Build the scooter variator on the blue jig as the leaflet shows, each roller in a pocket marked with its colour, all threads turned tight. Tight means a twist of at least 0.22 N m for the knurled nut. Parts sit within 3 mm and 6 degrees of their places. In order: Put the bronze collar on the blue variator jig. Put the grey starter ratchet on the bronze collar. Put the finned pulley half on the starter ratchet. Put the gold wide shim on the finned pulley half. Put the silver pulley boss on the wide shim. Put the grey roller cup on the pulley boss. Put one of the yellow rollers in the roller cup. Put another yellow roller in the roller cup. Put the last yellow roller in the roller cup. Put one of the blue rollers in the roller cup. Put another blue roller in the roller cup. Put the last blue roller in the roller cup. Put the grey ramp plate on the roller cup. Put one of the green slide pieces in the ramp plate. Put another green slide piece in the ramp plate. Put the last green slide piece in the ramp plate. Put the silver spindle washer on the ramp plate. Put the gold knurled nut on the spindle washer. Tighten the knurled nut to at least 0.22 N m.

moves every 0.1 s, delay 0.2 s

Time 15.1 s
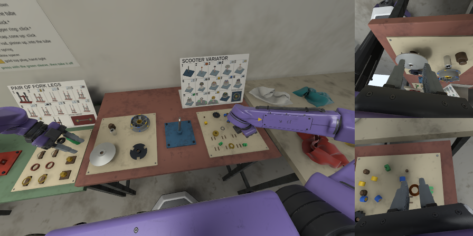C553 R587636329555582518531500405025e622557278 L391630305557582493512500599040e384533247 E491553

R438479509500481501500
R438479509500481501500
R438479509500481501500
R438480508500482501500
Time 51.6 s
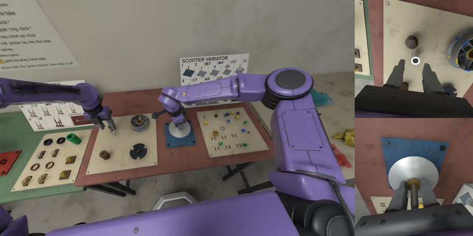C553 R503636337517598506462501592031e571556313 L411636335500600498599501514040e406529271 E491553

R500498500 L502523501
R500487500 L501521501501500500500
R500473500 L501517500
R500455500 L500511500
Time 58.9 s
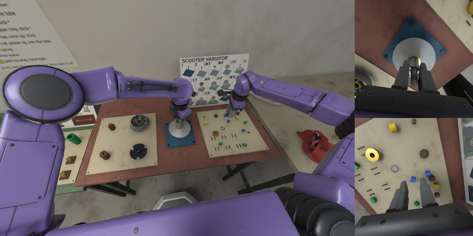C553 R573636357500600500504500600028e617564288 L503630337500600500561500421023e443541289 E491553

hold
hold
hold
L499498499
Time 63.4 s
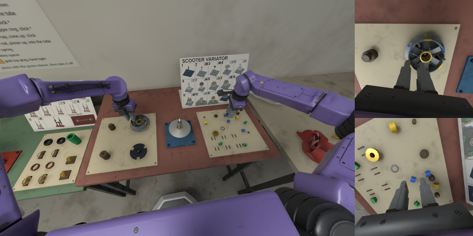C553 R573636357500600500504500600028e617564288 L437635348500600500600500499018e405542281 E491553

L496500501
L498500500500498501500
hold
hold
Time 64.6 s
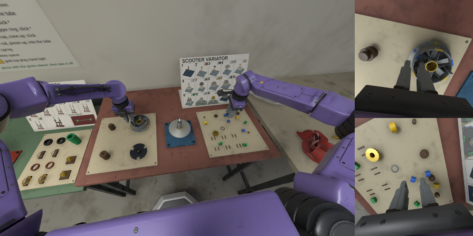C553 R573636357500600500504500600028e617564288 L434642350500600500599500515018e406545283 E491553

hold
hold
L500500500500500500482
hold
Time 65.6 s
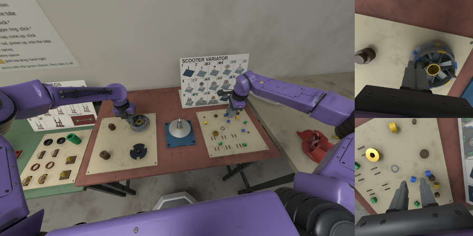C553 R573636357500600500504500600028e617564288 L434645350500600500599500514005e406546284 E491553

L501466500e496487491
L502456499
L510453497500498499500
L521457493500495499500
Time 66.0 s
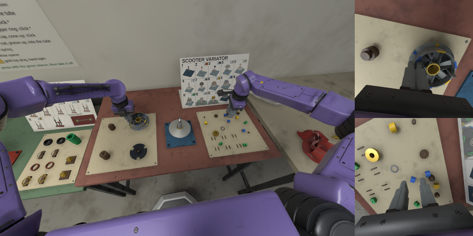C553 R573637357500600500504500600028e617564288 L434638349500600500599500514005e406544282 E491553

L536464488500491499500
L547468485500488499500
L553470482500487499500
L555471481500487499500
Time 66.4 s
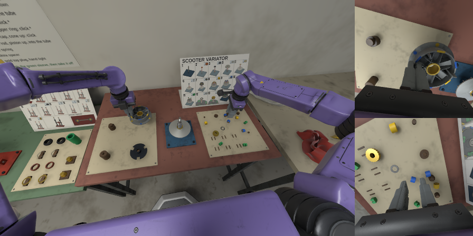C553 R573636357500600500504500600028e617564288 L442624347500600500598500521005e407536278 E491553

L554472481500486499500
L554473481500486499500
L555473481500486499500
L555475481500486499500
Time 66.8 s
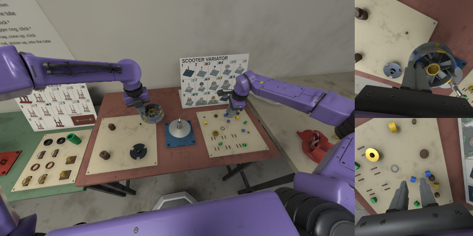C553 R573636357500600500504500600028e617564288 L461614341501600501593499537005e417527276 E491553

L554480481501486498500
L551486483501487498500
L544492485501489499500
L536496488500491499500
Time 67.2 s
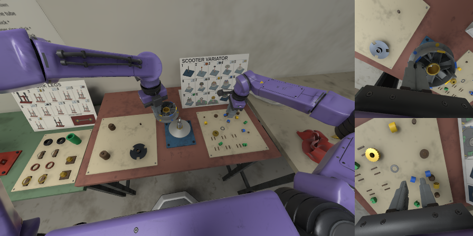C553 R573637357500600500504500600028e617564288 L480606334501600501585498553005e429521273 E491553

L526499491500493499500
L519500494500495499500
L510500496
L505499498501499499500
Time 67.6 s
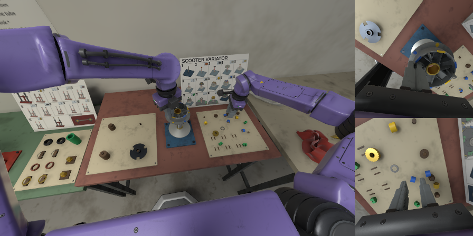C553 R573637357500600500504500600028e617564288 L492605330501600502579498562005e439519271 E491553

hold
hold
hold
L499505500500501500500
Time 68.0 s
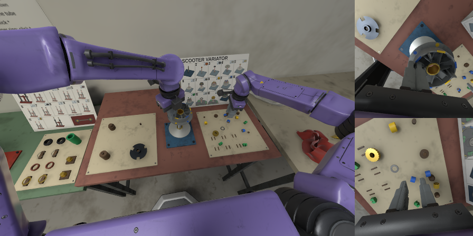C553 R573636357500600500504500600028e617564288 L494606329502600502578497563005e441519271 E491553

L500513500
L500521500
L500524500
L500522500
L499517499
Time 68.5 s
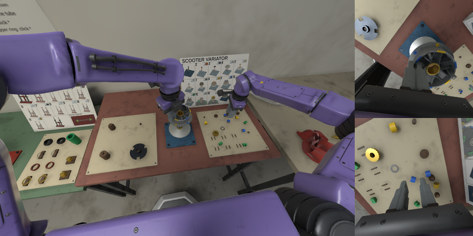C553 R573636357500600500504500600028e617564288 L494609330502600502578498562005e441520273 E491553

L499509500
hold
hold
hold
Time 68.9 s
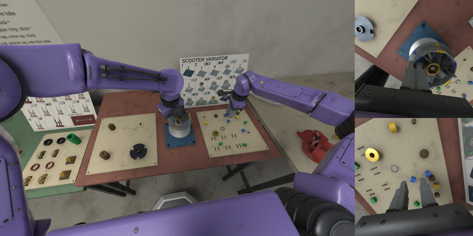C553 R573637357500600500504500600028e617564288 L494616330502600502578498562005e442522275 E491553

L501500499
L501502499
L501504500
L500505500501501499500
L500509500
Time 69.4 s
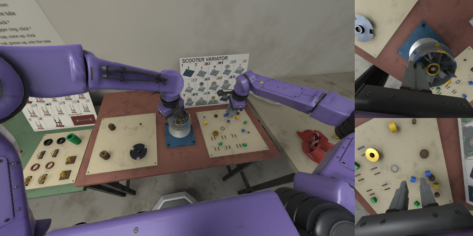C553 R573637357500600500504500600028e617564288 L494617330502600502578498562005e442522275 E491553

L500513499
L500517500500500500500
L500518500
L500517500
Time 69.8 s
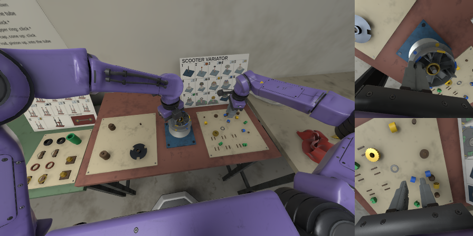C553 R573636357500600500504500600028e617564288 L494620330502600502579497562005e443523276 E491553

L500513500
L500508499
hold
hold
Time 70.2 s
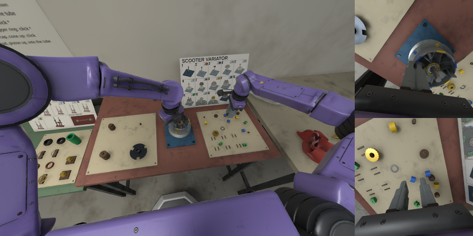C553 R573637357500600500504500600028e617564288 L494627330502600502579498562005e444526278 E491553

hold
R493501499 L500499500500500500511
R484502497
R468505495
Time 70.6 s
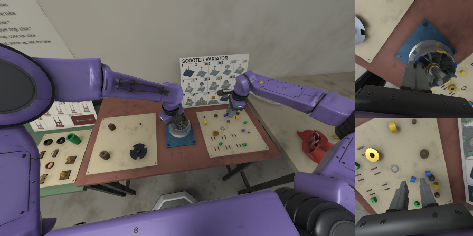C553 R573637357500600500504500600028e617564288 L494628330502600502579497562005e445526279 E491553

R456507494
R447509493 L499493500
R445508492 L499483500
R451507492 L499470499
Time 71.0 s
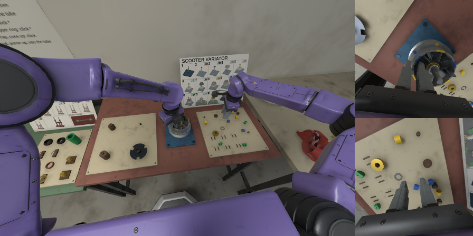C553 R564638356500600500504500600028e614564292 L494628330502600502579498562016e445526279 E491553

R460505494 L497464498500502500500
R472504495 L488471494500507500500
R482503497 L477486490500513500526
L467501486500518501500
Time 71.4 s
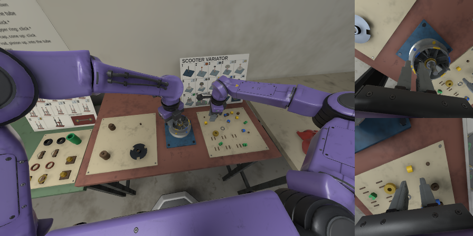C553 R547641354501600500504500600028e606563299 L494619330502600502579497561016e443523276 E491553

R496501500 L461509484499521501500
L459512483499523501500
L459513483499523501500
L459513482500523501500
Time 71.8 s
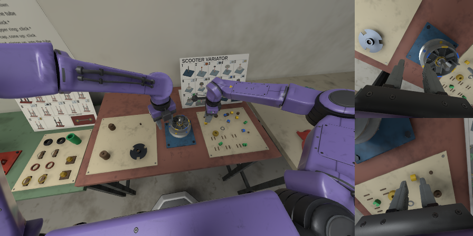C553 R542642353500600500504500600028e604563301 L484617325502600502589498545042e432520273 E491553

L459513482500522501500
L460513482500522501500
L460513483500522501500
L459513483500523501500
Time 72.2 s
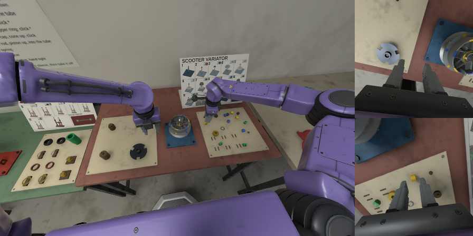C553 R542642353500600500504500600028e604563301 L470621319501600501598498519042e418521270 E491553

L459513483500522501500
L460513483500522501500
L462512484500521501500
L467510486500518501500e467515482
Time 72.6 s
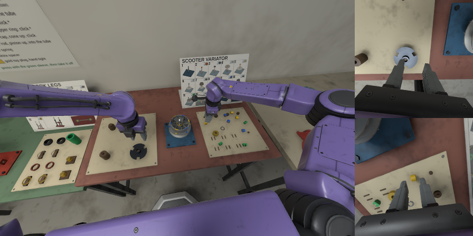C553 R542642353500600500504500600028e604563301 L456626313501600501600499491042e405524265 E491553

L473508488500515501500
L481506492500511501500
L488504495500507501500
L494502498
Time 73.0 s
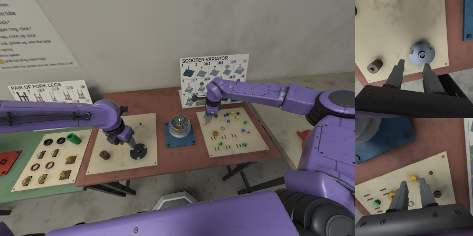C553 R542642353500600500504500600028e604563301 L444630308501600501595500469042e393529258 E491553

hold
hold
L500500499500500500500
hold
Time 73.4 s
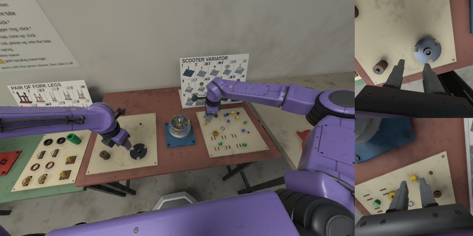C553 R542642353500600500504500600028e604563301 L440631307500600501593500463042e390531256 E491553

R500501500
R500506499500502500500
R500513498500504500500
R500519498500504500500
R500521499500504500500
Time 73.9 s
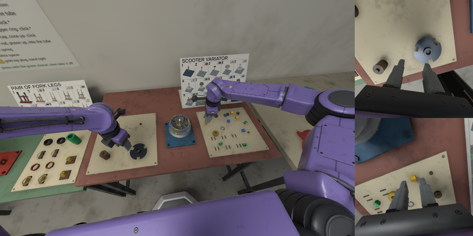C553 R542643353500600500506500600028e604563301 L440631307500600502593500463042e390531256 E491553

R500516499
R500509500
R500503500
hold
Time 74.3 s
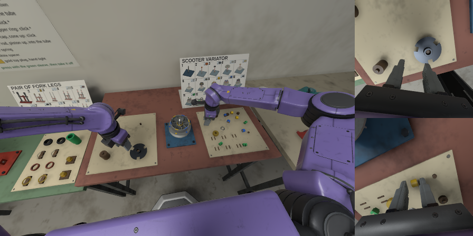C553 R542649352500600500510500600028e603566302 L440631307500600502593500463042e390531256 E491553

hold
R500500500500500501472
hold
hold
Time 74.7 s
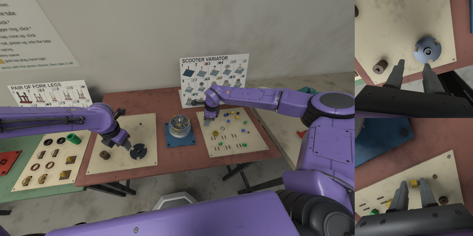C553 R542650353500600500510500600025e603566302 L440631307500600502593500463042e390531256 E491553

hold
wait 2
R500487500
R499475499e504494496
R493463496500498499500
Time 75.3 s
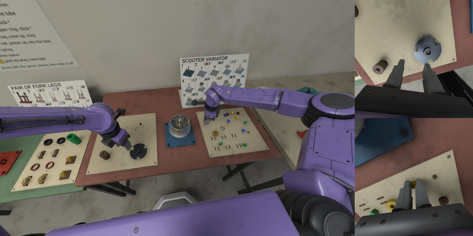C553 R542650353499600500510500600013e603566302 L440631307500600502593500463042e390531256 E491553

R484460492500496499500
R473457488500494499500
R464456484500493500500
R460455482499491500500
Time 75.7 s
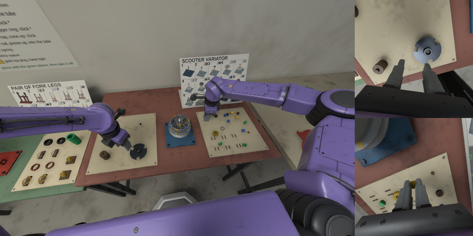C553 R539637351500600501507499600013e604563301 L440631307500600502593500463042e390531256 E491553

R458455481499491500500
R457457480499490500500
R455461480500490500500
R458473481500490500500
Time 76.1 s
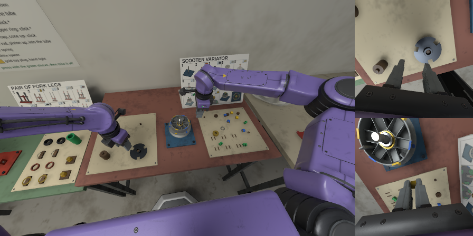C553 R525622345500600500497500600013e598555303 L440631307500600501593500463042e390531256 E491553

R463487483500492500500
R476507489
R488521495500497501500
R497526499
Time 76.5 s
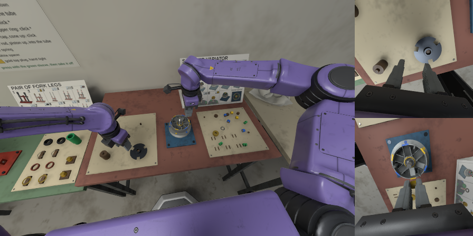C553 R511613338501600500486500599013e589549306 L441631307500600502593500463042e390531256 E491553

R500522500
hold
R500505499
hold
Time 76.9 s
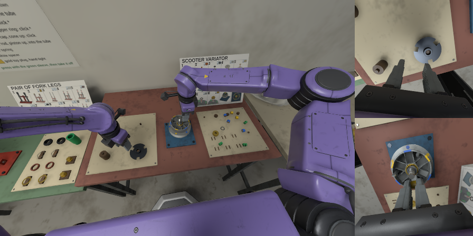C553 R509621338500600500484500599013e586552308 L440631307500600501593500463042e390531256 E491553

hold
R501500501
hold
R501501500
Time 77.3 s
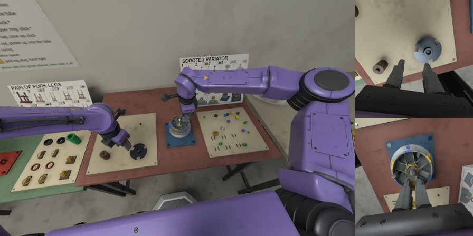C553 R509622337500600500484500599013e587553308 L440631307500600502593500463042e390531256 E491553

R501502499500501500500
R501504499
R501505499
R501506500
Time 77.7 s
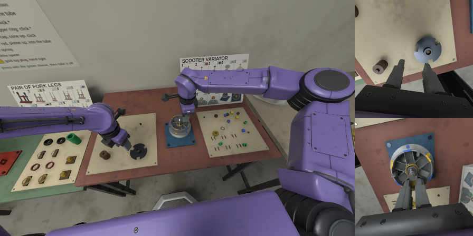C553 R509622337500600500484500599013e587553308 L440631307500600502593500463042e390531256 E491553

R500506500
R500506500
R500506500
R500507500
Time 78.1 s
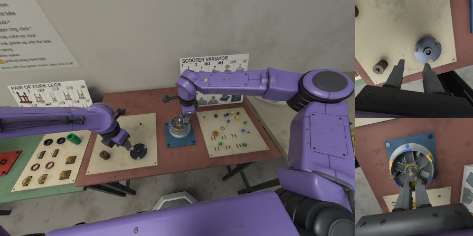C553 R510624337500600500485500599013e587554308 L440631307500600502593500463042e390531256 E491553

R500507500
R500506500
R500506500499501500510
R500504500499501500503
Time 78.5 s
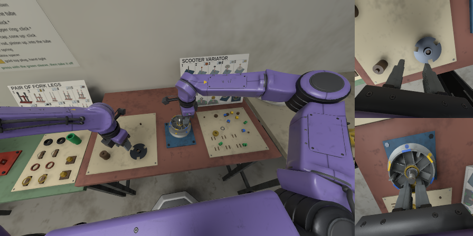C553 R509626337500600500485500599013e587555309 L440631307500600502593500463042e390531256 E491553

hold
R500501500500500500500 L500500501
R500500500
hold
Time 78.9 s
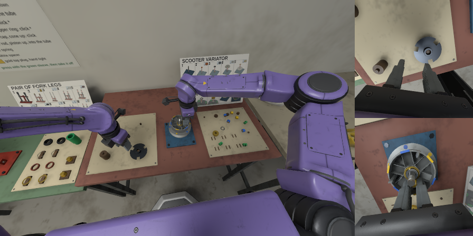C553 R510628337500600499486500599016e587556309 L440631307500600502593500463042e390531256 E491553

hold
hold
hold
R500492500
R500484500
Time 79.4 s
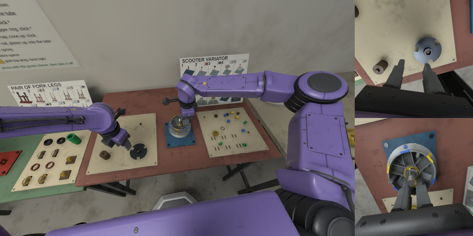C553 R509628337500600500486500599016e587556309 L440631307500600502593500463042e390531256 E491553

R500471500
R503465501500502500500
R516472505500510500500
R531487509500519500512
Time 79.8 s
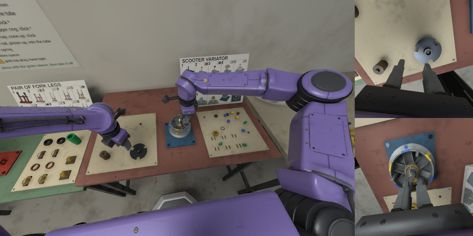C553 R509623337500600500486500599016e587553308 L440631307500600501593500463042e390531256 E491553

R545504513500528500500
R553514516500534500500
R557519518500536499500
R557520518500537499500
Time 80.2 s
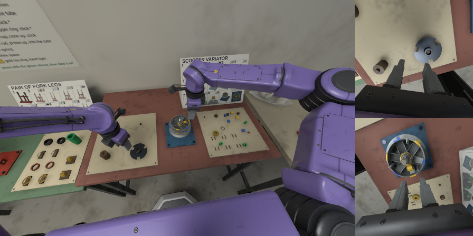C553 R518617340499600500504500600028e594551304 L441631307500600502593500463042e390531256 E491553

R557520518500537499500
R557519518500537500500e529519481
R558520518500537500500
R558520518500536500500
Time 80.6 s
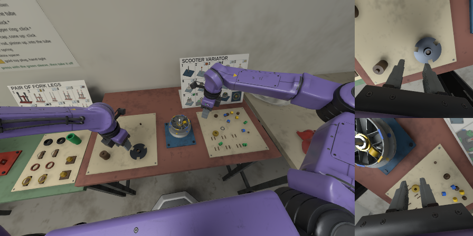C553 R538623346500600500547500588028e606556298 L440631307500600502593500463042e390531256 E491553

R557519518500536499500
R557519517500536499500
R557519517500537499500
R556519518500536499500
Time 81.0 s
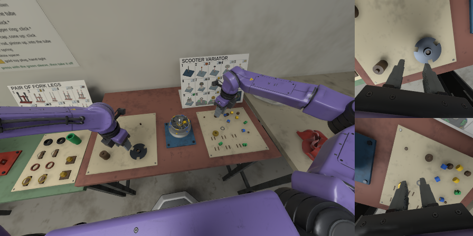C553 R558630353499600500581501559028e614563291 L440631307500600502593500463042e390531256 E491553

R553518517500533499500
R547516515500530499500
R539513512501525500500
R531510509501520500500
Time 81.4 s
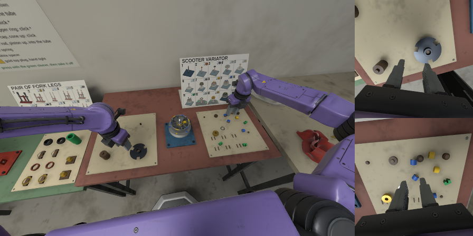C553 R578637359500600499598500519028e618566287 L440631307500600502593500463042e390531256 E491553

R522507506500514500500
R514504505500509499500
hold
R502501501
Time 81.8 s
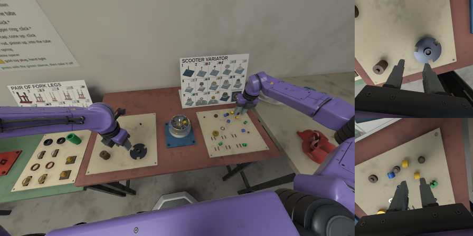C553 R590641363499600500600501492028e619568286 L440631307500600502593500463042e390531256 E491553

hold
hold
R500500500
R500501500500501500500
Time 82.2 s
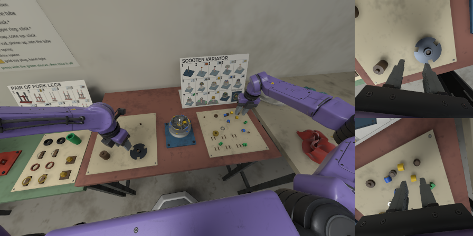C553 R592641363500600500599500489028e619569286 L440631307500600502593500463042e390531256 E491553

R499507500500503500500
R499513499500505500500
R499519499500505500500
R499520500500505500500
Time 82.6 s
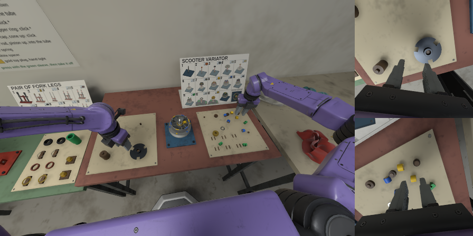C553 R591643363500600500599500487028e619569286 L440631307500600502593500463042e390531256 E491553

R499516500
R500509500
hold
hold
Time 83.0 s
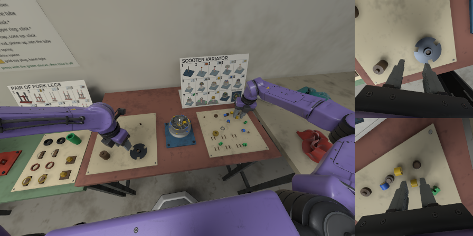C553 R591649363500600500598500482028e618570287 L440631307500600502593500463042e390531256 E491553

R500500500
R500500500501500500472
hold
hold
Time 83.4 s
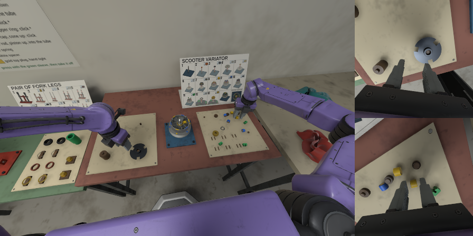C553 R591650363500600500598500482028e618571288 L440631307500600502593500463042e390531256 E491553

hold
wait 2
R500488500
R498476499
R489468496
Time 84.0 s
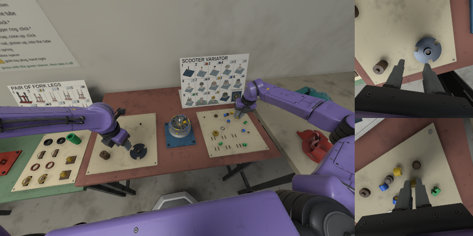C553 R591650363500600501598500482013e619571287 L440631307500600502593500463042e390531256 E491553

R477469492499501501500
R462473487
R452477483499502500500
R445479480499502500500
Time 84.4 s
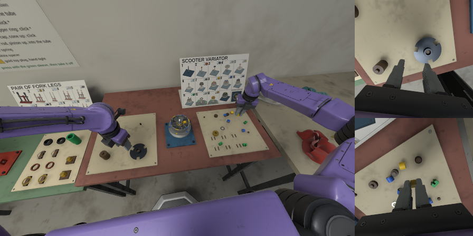C553 R588641362500600501598500481013e619568286 L440631307500600502593500463042e390531256 E491553

R443479479500503500500e492493509
R443479479e490495512
R443479479500503500500e487492514
R443479480e484490517
